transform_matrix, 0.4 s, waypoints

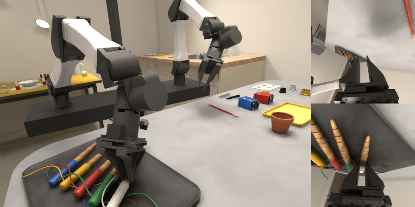R 577 -167 22, 38 -35 -85, 68 73 1, 15. L 354 218 120, 31 -62 -72, 62 71 -34, 20. Camera 899 -231 312, -86 38 -34, 43 90 -6
right matrix: -0.626 0.679 0.385 0.577 0.582 0.735 -0.348 -0.167 -0.519 0.006 -0.855 0.022; gripper: 0.015
left matrix: -0.721 0.620 0.311 0.354 0.342 0.708 -0.618 0.218 -0.603 -0.338 -0.722 0.120; gripper: 0.020

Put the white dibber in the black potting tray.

right matrix: -0.629 0.676 0.383 0.576 0.582 0.737 -0.344 -0.167 -0.515 0.007 -0.857 0.020; gripper: 0.030
left matrix: -0.720 0.620 0.313 0.354 0.341 0.708 -0.618 0.218 -0.604 -0.338 -0.722 0.120
